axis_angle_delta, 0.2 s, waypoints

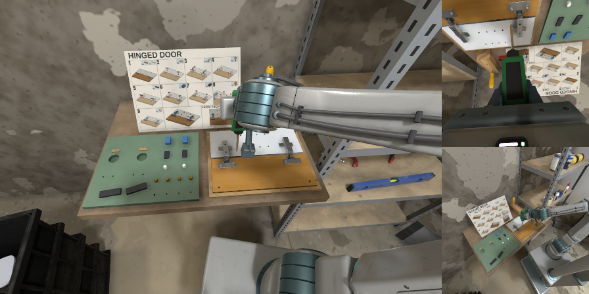R 418 178 244, 74 17 -65, -23 97 0, 42. Base. Camera 0 163 587, 63 10 -77, 16 -99 0

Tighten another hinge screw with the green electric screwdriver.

position: -0.1 0.3 0.0; rotation: 0.76 0.17 0.62 0.2; gripper: 3.2
base: 0.0 0.0 0.0
